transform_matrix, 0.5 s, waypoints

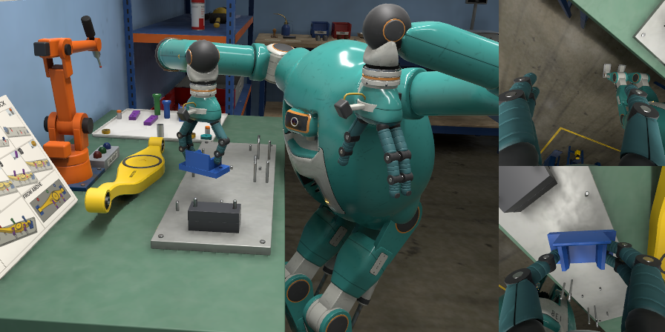R 424 16 937, -1 -2 -100, 55 -84 1, 62, tips 0 -39 145, 12 40 147, -12 40 146. L 300 466 1035, -1 0 -100, 0 -100 0, 126, tips 0 75 145, 12 -74 147, -12 -74 147. Base. Camera 842 1087 1330, -42 -84 -34, -90 44 3
right matrix: 0.836 0.548 -0.012 0.424 0.548 -0.836 -0.016 0.016 -0.019 0.007 -1.000 0.937; gripper: 0.062; thumb: 0.000 -0.039 0.145; index: 0.012 0.040 0.147; middle: -0.012 0.040 0.146
left matrix: 1.000 -0.001 -0.007 0.300 -0.001 -1.000 -0.004 0.466 -0.007 0.004 -1.000 1.035; gripper: 0.126; thumb: 0.000 0.075 0.145; index: 0.012 -0.074 0.147; middle: -0.012 -0.074 0.147
base: 0.000 0.000 0.000

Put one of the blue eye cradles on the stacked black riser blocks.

right matrix: 0.545 0.839 -0.006 0.458 0.839 -0.545 -0.007 0.155 -0.010 -0.001 -1.000 0.941; gripper: 0.047; thumb: 0.000 -0.010 0.138; index: 0.012 0.016 0.143; middle: -0.012 0.016 0.142
left matrix: 1.000 0.000 0.000 0.300 0.000 -1.000 0.000 0.466 0.000 0.000 -1.000 1.035
